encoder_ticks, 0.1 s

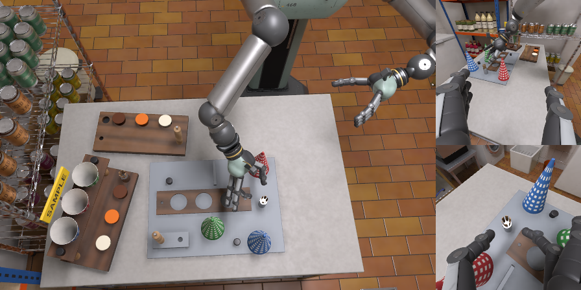R joints 113 -12 136 79 66 -14 -105, 742 -213 119, 54 45 -71, 64 -77 0, 47, tips 0 -33 145, 23 102 129, 0 32 147, -23 103 129. L joints 37 51 -16 124 -62 11 158, 513 84 260, 29 -90 -34, -96 -27 -9, 126, tips 0 76 145, 23 -74 147, 0 -74 147, -23 -74 147. Torso joints 710. Base. Camera 1062 -355 1255, -39 2 -92, 4 100 1
3339,1908,3592,2949,2800,1891,854,47,0,-33,145,23,102,129,0,32,147,-23,103,129,2467,2625,1867,3456,1343,2173,3846,126,0,76,145,23,-74,147,0,-74,147,-23,-74,147,710,0,0,2048

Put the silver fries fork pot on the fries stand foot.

3300,1908,3574,2921,2811,1864,850,48,0,-34,145,23,102,129,0,32,147,-23,102,129,2467,2625,1868,3457,1343,2173,3847,126,0,76,145,23,-74,147,0,-74,147,-23,-74,147,709,0,0,2048
